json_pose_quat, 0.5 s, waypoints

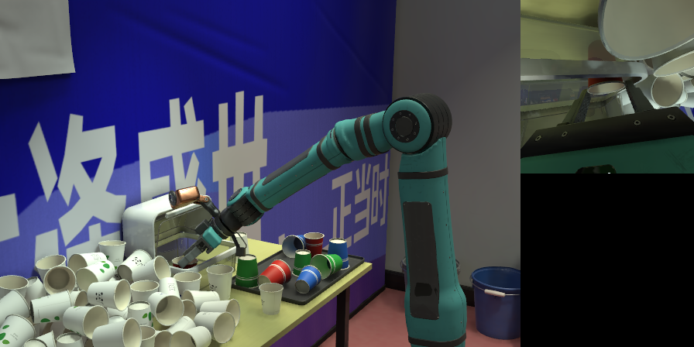R 754 -77 811, 70 26 -67, -34 94 0, 64. Camera -174 1451 1462, 41 -88 -23, -91 -42 0
{"arm": {"position": [0.754, -0.077, 0.811], "rotation": [0.402, -0.159, 0.899, 0.073], "gripper": 0.064}}

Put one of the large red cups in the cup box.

{"arm": {"position": [0.755, -0.077, 0.810], "rotation": [0.402, -0.160, 0.899, 0.070], "gripper": 0.075}}
